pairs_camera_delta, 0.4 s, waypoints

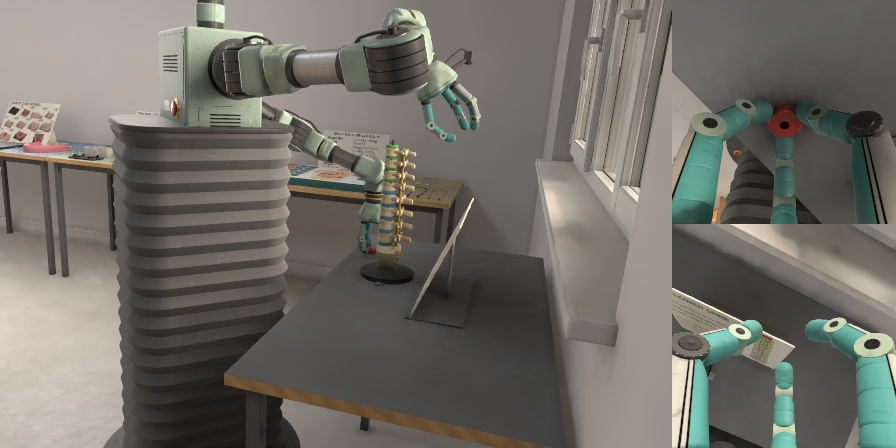R 268 -204 1190, 55 81 20, -30 41 -86, 44, tips 0 -30 146, 26 15 147, -26 15 146. L 108 76 1753, -6 97 25, 95 13 -29, 24, tips 0 20 146, 17 -10 146, -18 -10 146. Base. Camera 523, 5 -97 -25

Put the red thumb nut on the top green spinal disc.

R: position x=+0 y=+0 z=+0 grip=+1 thumb thumb_x=+0 thumb_y=+0 thumb_z=+0 index index_x=+0 index_y=+0 index_z=+0 middle middle_x=+0 middle_y=+0 middle_z=+0 | L: position x=+0 y=-10 z=-4 grip=-15 thumb thumb_x=+0 thumb_y=-13 thumb_z=-5 index index_x=-16 index_y=+9 index_z=-9 middle middle_x=+16 middle_y=+8 middle_z=-8 | base forward=+0 left=+0 turn_left=+0.0
